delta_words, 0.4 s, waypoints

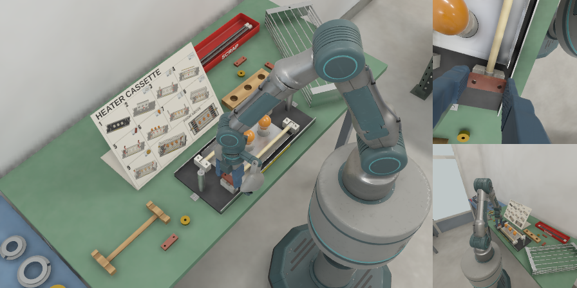R 42 1280 761, 8 99 -7, 73 -11 -67, 55. Base. Camera 1347, -1 82 58, 100 2 0

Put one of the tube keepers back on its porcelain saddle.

R left 1 down 7 tipaway 0 close 10 B500500500
